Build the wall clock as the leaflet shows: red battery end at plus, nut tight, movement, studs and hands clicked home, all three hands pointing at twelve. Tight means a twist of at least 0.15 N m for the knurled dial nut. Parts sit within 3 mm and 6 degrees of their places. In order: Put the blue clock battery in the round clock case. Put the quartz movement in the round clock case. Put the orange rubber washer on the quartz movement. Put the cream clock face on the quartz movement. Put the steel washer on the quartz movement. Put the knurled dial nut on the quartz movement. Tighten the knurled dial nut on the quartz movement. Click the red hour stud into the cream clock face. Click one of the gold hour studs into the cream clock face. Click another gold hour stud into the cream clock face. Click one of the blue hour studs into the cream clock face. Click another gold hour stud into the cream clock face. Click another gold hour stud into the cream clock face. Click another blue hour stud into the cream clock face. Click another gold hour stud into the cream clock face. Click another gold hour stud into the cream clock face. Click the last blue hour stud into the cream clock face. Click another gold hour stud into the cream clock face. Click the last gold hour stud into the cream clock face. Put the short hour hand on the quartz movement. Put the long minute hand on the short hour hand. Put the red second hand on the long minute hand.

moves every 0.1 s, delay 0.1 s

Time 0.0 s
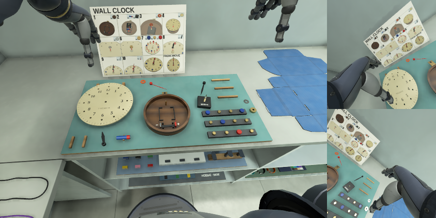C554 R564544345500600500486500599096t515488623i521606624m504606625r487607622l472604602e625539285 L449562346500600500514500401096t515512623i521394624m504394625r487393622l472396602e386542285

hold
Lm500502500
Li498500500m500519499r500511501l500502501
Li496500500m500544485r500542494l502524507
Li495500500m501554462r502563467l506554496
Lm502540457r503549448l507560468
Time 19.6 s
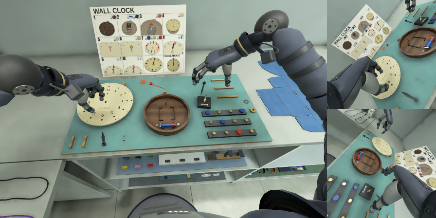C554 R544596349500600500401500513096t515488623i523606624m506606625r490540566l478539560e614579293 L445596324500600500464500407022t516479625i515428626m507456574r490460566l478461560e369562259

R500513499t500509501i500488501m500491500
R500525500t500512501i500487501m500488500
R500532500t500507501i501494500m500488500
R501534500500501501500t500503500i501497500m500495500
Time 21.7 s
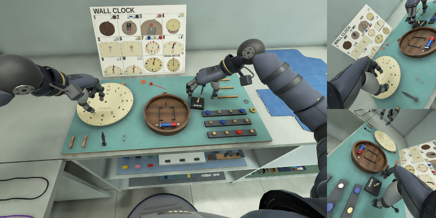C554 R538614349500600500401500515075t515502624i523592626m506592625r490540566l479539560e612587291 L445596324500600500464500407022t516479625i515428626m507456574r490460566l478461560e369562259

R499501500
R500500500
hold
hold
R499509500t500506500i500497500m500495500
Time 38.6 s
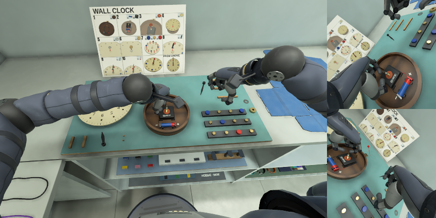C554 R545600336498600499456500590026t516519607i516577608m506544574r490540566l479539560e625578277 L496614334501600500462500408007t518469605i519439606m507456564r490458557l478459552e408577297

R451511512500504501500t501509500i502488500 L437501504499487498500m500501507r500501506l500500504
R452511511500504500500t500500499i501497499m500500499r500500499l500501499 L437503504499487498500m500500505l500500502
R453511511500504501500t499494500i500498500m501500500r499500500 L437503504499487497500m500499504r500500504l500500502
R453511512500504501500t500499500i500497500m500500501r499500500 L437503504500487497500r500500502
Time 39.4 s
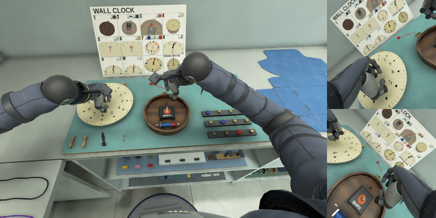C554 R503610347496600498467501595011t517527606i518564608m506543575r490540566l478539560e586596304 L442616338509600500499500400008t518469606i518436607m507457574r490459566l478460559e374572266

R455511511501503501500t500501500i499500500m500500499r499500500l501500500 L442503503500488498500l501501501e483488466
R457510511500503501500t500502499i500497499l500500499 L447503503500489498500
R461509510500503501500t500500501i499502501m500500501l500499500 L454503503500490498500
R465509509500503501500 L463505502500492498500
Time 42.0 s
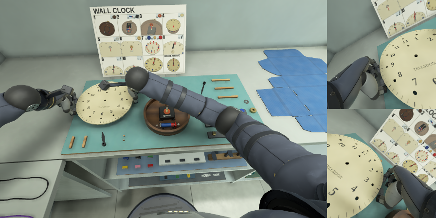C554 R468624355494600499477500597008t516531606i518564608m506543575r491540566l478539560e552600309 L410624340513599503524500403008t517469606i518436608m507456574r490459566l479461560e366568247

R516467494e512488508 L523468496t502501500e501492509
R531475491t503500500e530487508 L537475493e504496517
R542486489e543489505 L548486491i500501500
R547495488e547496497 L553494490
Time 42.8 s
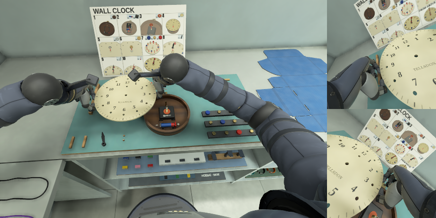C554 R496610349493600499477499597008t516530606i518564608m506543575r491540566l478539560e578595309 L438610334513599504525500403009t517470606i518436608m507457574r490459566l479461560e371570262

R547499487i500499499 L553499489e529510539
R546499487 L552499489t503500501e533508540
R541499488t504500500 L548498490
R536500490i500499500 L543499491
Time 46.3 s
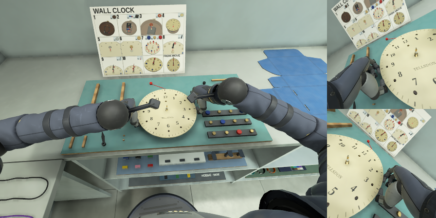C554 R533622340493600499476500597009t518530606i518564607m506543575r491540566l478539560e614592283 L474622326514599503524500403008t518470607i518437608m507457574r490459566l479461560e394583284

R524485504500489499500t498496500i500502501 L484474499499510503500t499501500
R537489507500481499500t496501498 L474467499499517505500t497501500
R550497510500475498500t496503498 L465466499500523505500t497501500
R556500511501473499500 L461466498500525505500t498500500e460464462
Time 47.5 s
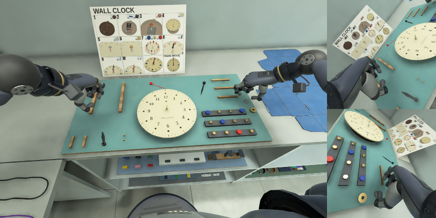C554 R586619351499600499409500542022t517521606i517573608m506543575r491540566l478539560e631570269 L445595324500600500464500407011t517471607i518435608m507456574r490459566l479461560e368560259

R505503501500497499500
hold
R500500500
hold
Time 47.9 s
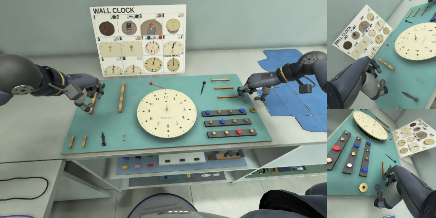C554 R591622352499600500406499533022t517521606i517573608m506543575r491540566l478539560e630572270 L445595324500600500464500407011t517471607i518435608m507456574r490459566l479461560e368560259

hold
R499508501t500505500i500495500
R499515501
R500516501i500495500
R500512500i501495500
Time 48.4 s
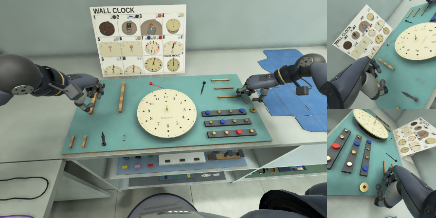C554 R591626352500600500406500533017t517524607i517569608m506543575r491540566l478539560e630573271 L445595324500600500464500407011t517471607i518435608m507456574r490459566l479461560e368560259

R500507500t501501500i501495500
R500502500t501502500i501495500
Rt500503500i500495500
Rt500504500i500495500
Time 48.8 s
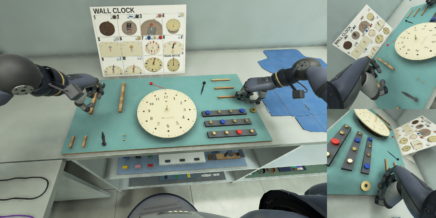C554 R591629353499600500406499533013t517526606i518565608m506543575r491540566l478539560e629574271 L445595324500600500464500407011t517471607i518435608m507456574r490459566l479461560e368560259

Rt500504500i500495500
Rt500504500i500495500
Rt500500499i500499500
Rt501502498i501497498m500500499r500500499l500500499
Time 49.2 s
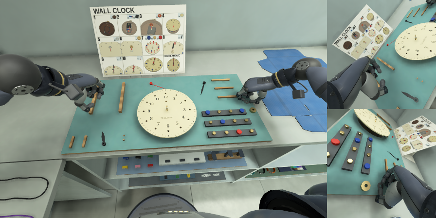C553 R591628353500600500406499533007t517529607i518560608m506543575r491540566l478539560e629574271 L445596324500600500464500407011t517471607i518435608m507456574r490459566l479461560e368560259

Rt501505497i501495497m500500497r500500497l501500497
R500500499t501507497i501494497
R499492499i501493497m500500497r500500497l501501497
R496482499m500500497r500500497
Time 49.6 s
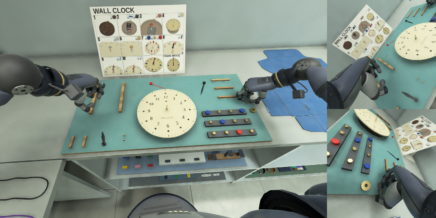C554 R591628353500600500406500533007t518530607i518561608m506543572r491540563l479539557e629574271 L445595324500600500464500407011t517471607i518435608m507456574r490459566l479461560e368560259

R483474497500499500500t500504498i501493497m500500497l500500498
R469474493t500501499i501495498m500500497r499500497l500500498
R454480490500499500500i501496498m500500497l500500498
R443488488500499500500m500500497r500501498l500501498
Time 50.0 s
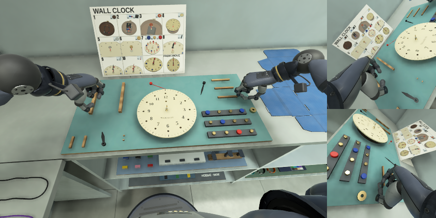C554 R586621351500600500405500533007t518531607i518561608m507543569r491540561l479540555e630572271 L445595324500600500464500407011t517471607i518435608m507456574r490459566l479461560e368560259

R438492487500499500500m500501498
R438492487500499500500r500502500
R438492487
R438493487500499501500
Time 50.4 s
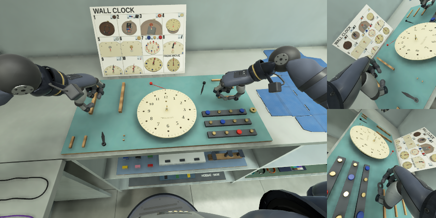C554 R558615346500600500405500531007t518530607i518561608m507544565r490541558l479541553e626576276 L445595324500600500464500407011t517471607i518435608m507456574r490459566l479461560e368560259

R438493487500499501500
R439492487500499500500
R441492488500499500500e469512531
R445493488
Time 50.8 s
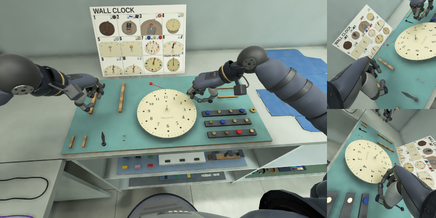C554 R532612340500600500405500530007t518530607i518561608m507544565r490542559l479541553e615584288 L445595324500600500464500407011t517471607i518435608m507456574r490459566l479461560e368560259

R451494489500499501500
R459496491
R468498493500499500500
R476500494
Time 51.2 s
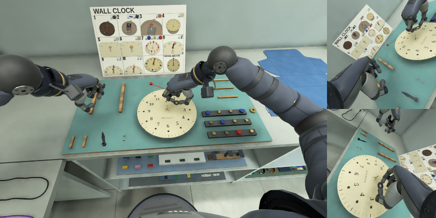C554 R512610336500600500404500529007t518530607i518561608m507544565r490542559l479541553e602588300 L445596324500600500464500407011t517471607i518435608m507456574r490459566l479461560e368560259

R486501497
R495501499
hold
hold
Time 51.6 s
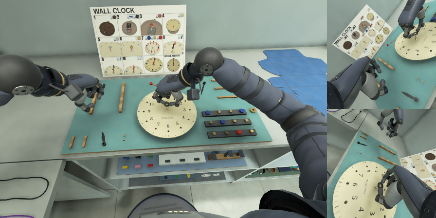C554 R503610334500600500404500528007t518530607i518561608m507544565r490542559l479541553e596590303 L445596324500600500464500407011t517471607i518435608m507456574r490459566l479461560e368560259

hold
hold
R500504500
R500509501
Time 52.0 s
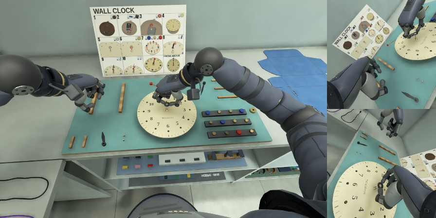C554 R503610334500600500404500528007t518530607i518561608m507544565r490542559l479541553e596590303 L445596324500600500464500407011t517471607i518435608m507456574r490459566l479461560e368560259

R500514501
R500517501
R500516500
R500514499
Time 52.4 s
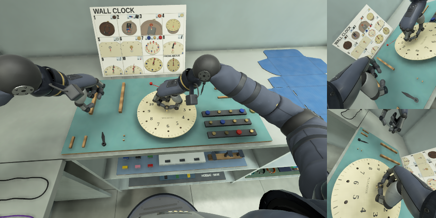C554 R503616334500600500404500528007t518530607i518561608m507544565r490542559l479541553e596592301 L445596324500600500464500407011t517471607i518435608m507456574r490459566l479461560e368560259

R501508499
hold
R500500500
Rt499501498r500500499
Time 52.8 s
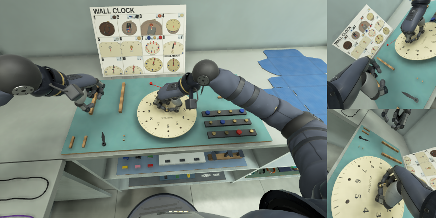C554 R503619334500600500404500528007t518530607i518561608m507544565r490542559l479541553e597593300 L445596324500600500464500407011t517471607i518435608m507456574r490459566l479461560e368560259

Rt499501499
Ri500499500r499500500
R500501500t500499500i500501500r500500501
Rt501498500i500502500
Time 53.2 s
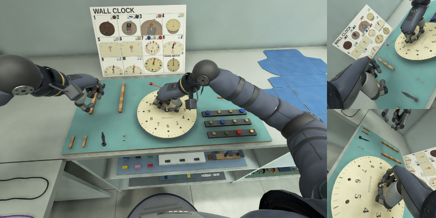C554 R503619334500600500404500528007t517530607i518561608m507544565r490542558l479541552e597593300 L445596324500600500464500407011t517471607i518435608m507456574r490459566l479461560e368560259

R500497500t500496501i499504500
R501482500500497500500t500493501i499509500m500500502r500500502l500500502
R506468501500493500500t499492500i499511500m500499505r500498503l500500503
R526468501500485500500m500500506r500498504l500499503
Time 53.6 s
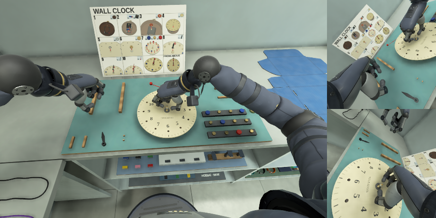C554 R504614334500600500403500525017t518524607i517568608m507544567r490542560l479541554e597592301 L445596324500600500464500407011t517471607i518435608m507456574r490459566l479461560e368560259

R546475502500478500500m500500505r500498503l500500503
R560486503500475500500m500500504r500500502l500500502
R566495504500474500500r500500502l500500502
R567500504499473500500
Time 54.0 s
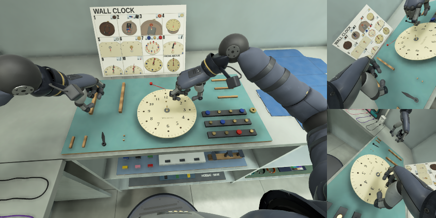C554 R524605335500600501400500494024t517520607i517574608m507544573r490540564l478541557e606584298 L445596324500600500464500407011t517471607i518435608m507456574r490459566l479461560e368560259

R567501503499473500500r500500502
R567501503499473500500l500499501
R567501503499473499500l501499502
R567501504500473499500l500499501e510485495
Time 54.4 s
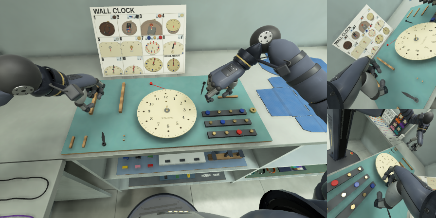C554 R549605337499600500408499460024t517520607i517574608m507544574r490540566l478540558e616579291 L445596324500600500464500407011t517471607i518435608m507456574r490459566l479461560e368560259

R567501504500473499500l500500501e512476496
R566502503499474499500e512470497
R563505502499474499500e509472498
R549517502500477499500e504483500
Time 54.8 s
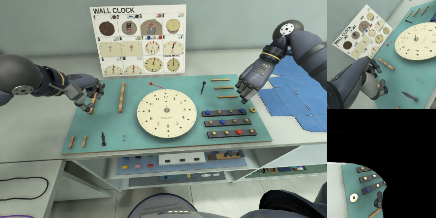C554 R580606338499600500434499425024t517520607i517574608m507544574r490540566l478539560e621570288 L445596324500600500464500407011t517471607i518435608m507456574r490459566l479461560e368560259

R533531501500480499500e500492503
R517536501500486499500e498496504
R506531501500492499500e497500504
R501518500
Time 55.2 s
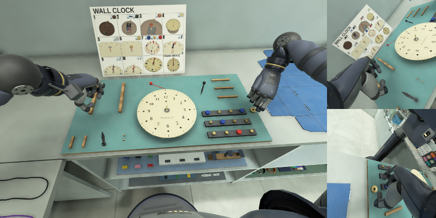C554 R592618339499600500456500410024t517520607i517574608m507544574r490540566l478539560e622565289 L445596324500600500464500407011t517471607i518435608m507456574r490459566l479461560e368560259

R500508499500499499500
hold
hold
hold
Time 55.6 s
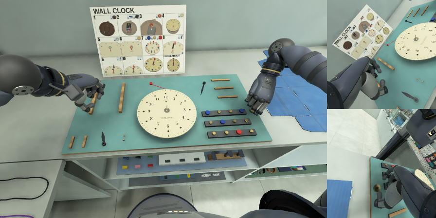C554 R592622339500600500457500410024t517520607i517574608m507544574r490540566l478539560e621566290 L445596324500600500464500407011t517471607i518435608m507456574r490459566l479461560e368560259

R500508501t500506499i500494499
R500516501
R499517501i500495500
R499513501t500502500i500495500
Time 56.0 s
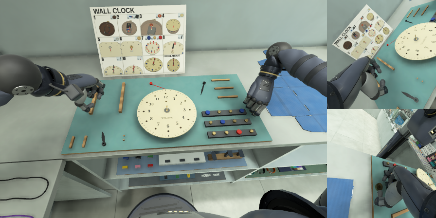C554 R592626339500600500457500410016t517525606i517569607m507544574r490540566l478539560e621567290 L445596324500600500464500407011t517471607i518435608m507456574r490459566l479461560e368560259

R500507500i500495500
Rt501501500i501495500
Rt501503500i501495500
Ri500501500
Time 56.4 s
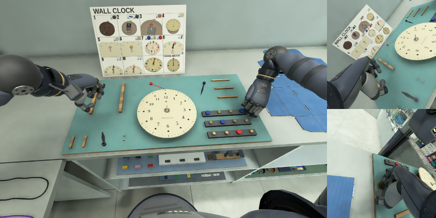C554 R592629339500600500457500410012t517526606i518564608m507544574r490540566l478539560e620568290 L445596324500600500464500407011t517471607i518435608m507456574r490459566l479461560e368560259

Rt500503499i500497498r500500499l501500499
Rt500506497i501494496m500500497r500500497l501500497
Rt500508497i502490496
Rm500500497r500500497l501500497
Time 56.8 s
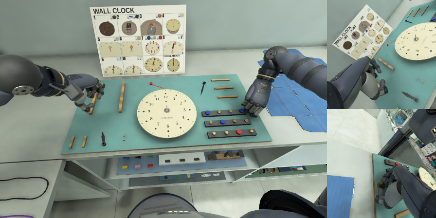C554 R592629339500600500457500410010t517529606i518563607m507544572r490540564l479539558e620568290 L445596324500600500464500407011t517471607i518435608m507456574r490459566l479461560e368560259

Rt501508497i502490496m500500497r500500497
R500498500m500500497r500500497l500500498
R500490500m500500497r500500497l500500498
R500480500
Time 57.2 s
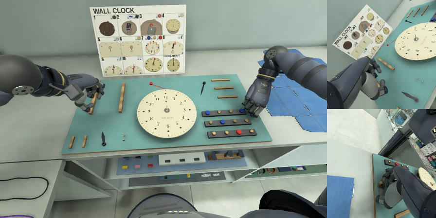C554 R592628339500600500457500410009t517529607i519563608m507544568r491540561l479540555e620568290 L445596324500600500464500407011t517471607i518435608m507456574r490459566l479461560e368560259

R499467500500498500500m500500497r500501497l500501498
R495458499500496500500e502484502
R479459498500494500500m500500497l500501498e498480508
R461468497500492500500r499501499l500501498e492483514
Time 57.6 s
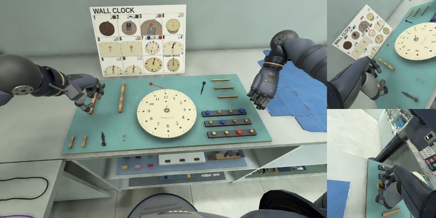C554 R591613339500600500461500408009t517529607i519563608m507544565r491540558l479541553e621564290 L445596324500600500464500407011t517471607i518435608m507456574r490459566l479461560e368560259

R447482497500491500500e485486521
R440494496499491500500t502508496m500501499r499501499l500501499e480493524
R437499496499492500500e476493526
R437500496500492500500e472496527
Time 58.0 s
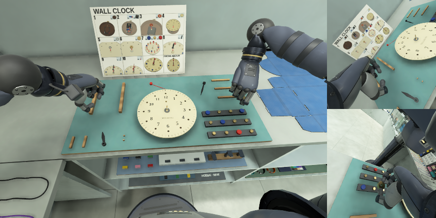C554 R567607337500600500474500404009t517529607i519563608m507544563r490541557l478542551e616558298 L445596324500600500464500407011t517471607i518435608m507456574r490459566l479461560e368560259

R438500495500491500500r500502499e467499528
R438500495500491501500e463501528
R437500496500492501500e459502527
R438500496500492501500e456503525
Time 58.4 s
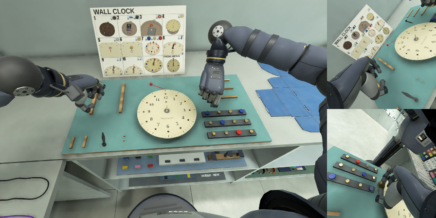C554 R540607336500600500486500401010t517529607i519563608m507545563r490543556l478542551e601557310 L445596324500600500464500407011t517471607i518435608m507456574r490459566l479461560e368560259

R441500495500492501500e455500522
R445500495500492500500
R452500496500493500500
R459501497500494501500
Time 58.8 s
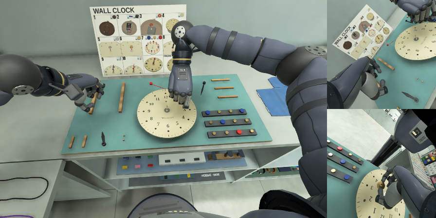C554 R515606334501600499498499400010t517529607i519563608m507545563r490543556l478542551e581557320 L445596324500600500464500407011t517471607i518435608m507456574r490459566l479461560e368560259

R469506498501495501500
R479509498
R490507499500498500500
R497503500
